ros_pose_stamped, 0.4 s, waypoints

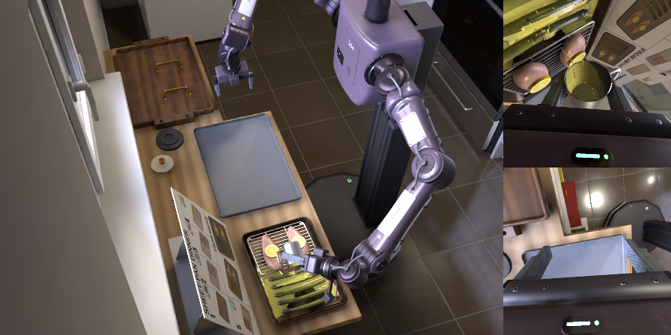R 467 -182 152, -10 -15 -98, -99 5 9, 110. L 469 512 100, 59 -70 -41, 71 19 68, 56. Base. Camera 803 1324 1592, -16 -61 -78, -96 26 -1
right_pose: {position: {x: 0.4674, y: -0.1822, z: 0.1519}, orientation: {x: 0.688, y: -0.720, z: 0.020, w: 0.090}}
right_gripper: {position: 0.1100}
left_pose: {position: {x: 0.4689, y: 0.5124, z: 0.1001}, orientation: {x: 0.635, y: 0.550, z: -0.006, w: 0.542}}
left_gripper: {position: 0.0555}
base: {forward: 0.0000, left: 0.0000, turn_left: 0.000}

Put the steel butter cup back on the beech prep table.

right_pose: {position: {x: 0.4672, y: -0.1830, z: 0.1520}, orientation: {x: 0.688, y: -0.720, z: 0.020, w: 0.089}}
left_pose: {position: {x: 0.4652, y: 0.5019, z: 0.0995}, orientation: {x: 0.712, y: 0.543, z: 0.076, w: 0.439}}
left_gripper: {position: 0.0438}
base: {forward: 0.0001, left: -0.0004, turn_left: 0.000}
